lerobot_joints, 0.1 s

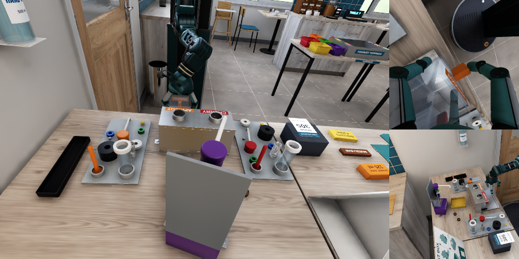R joints -26 2 91 -35 -88 -112, 368 75 60, -17 -3 -98, -69 72 10, 83, tips 0 -58 152, 33 19 151, -46 27 152. Torso joints 802. Base. Camera 1056 226 505, -78 -9 -62, -19 98 10
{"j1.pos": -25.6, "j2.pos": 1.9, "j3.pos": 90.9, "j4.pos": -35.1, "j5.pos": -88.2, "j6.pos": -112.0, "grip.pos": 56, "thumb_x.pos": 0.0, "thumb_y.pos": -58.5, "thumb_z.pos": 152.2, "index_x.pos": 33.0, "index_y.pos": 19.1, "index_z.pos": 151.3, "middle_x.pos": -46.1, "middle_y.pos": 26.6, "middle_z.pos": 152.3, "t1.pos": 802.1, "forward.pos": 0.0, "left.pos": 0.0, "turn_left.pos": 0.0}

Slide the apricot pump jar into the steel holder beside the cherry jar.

{"j1.pos": -24.9, "j2.pos": 4.9, "j3.pos": 85.8, "j4.pos": -34.6, "j5.pos": -86.8, "j6.pos": -110.4, "grip.pos": 46, "thumb_x.pos": 0.0, "thumb_y.pos": -41.4, "thumb_z.pos": 151.2, "index_x.pos": 26.9, "index_y.pos": 14.0, "index_z.pos": 150.0, "middle_x.pos": -28.1, "middle_y.pos": 8.6, "middle_z.pos": 148.3, "t1.pos": 802.2, "forward.pos": 0.1, "left.pos": 0.0, "turn_left.pos": 0.0}
